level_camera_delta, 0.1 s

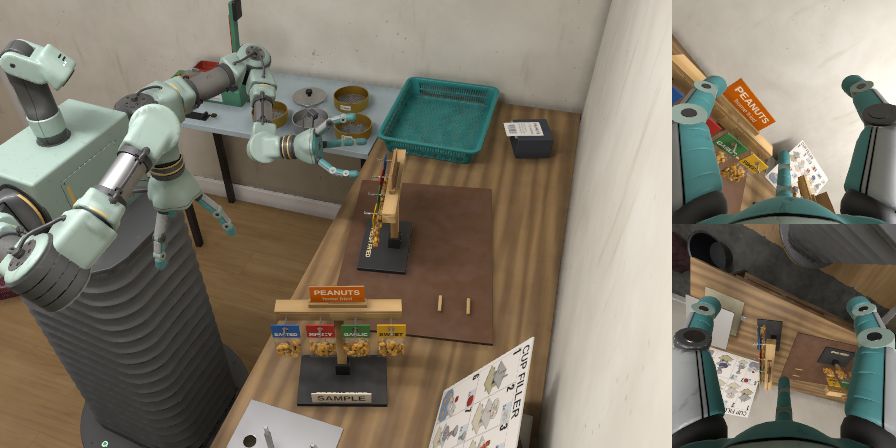R -325 767 828, 0 100 0, 43 0 90, 142, tips 0 -82 147, 71 41 147, -71 41 147. L 1 841 1199, 98 -12 -17, -12 -99 1, 136, tips 0 77 147, 66 -38 147, -66 -38 146. Base. Camera 1950, -4 68 74, 100 5 0

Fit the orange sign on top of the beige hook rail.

R500500500 L498499500500500500501t500500500i500500500m500500500 B500500500
